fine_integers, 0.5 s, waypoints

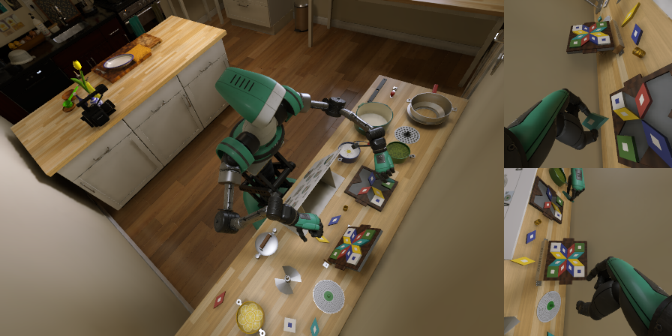R 542 -307 316, 37 -26 -89, 57 82 0, 28, tips 15 17 125, 15 77 126, 6 44 74, -10 40 66, -21 39 59. L 636 186 140, 46 11 -88, -43 90 -11, 17, tips 15 -24 124, 15 -68 125, 6 -45 63, -10 -43 56, -22 -42 51. Base. Camera 688 -566 1260, -47 32 -82, 75 63 -19
54160,-30690,31585,8092,25614,-1881,2806,1483,1713,12454,1488,7686,12559,643,4352,7394,-982,4010,6589,-2100,3858,5913,63555,18607,14043,-6246,25686,-23,1705,1471,-2445,12440,1494,-6849,12502,636,-4451,6300,-1024,-4302,5602,-2200,-4205,5078,0,0,0

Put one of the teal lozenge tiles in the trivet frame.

54170,-30690,31574,8091,25612,-1888,2805,1483,1714,12454,1488,7685,12559,643,4352,7394,-982,4010,6589,-2100,3858,5913,63698,19989,5869,-10218,24404,1096,203,1544,-3871,12129,1758,-5513,12202,636,-4453,6292,-1038,-4328,5596,-2160,-4205,5066,1,11,2
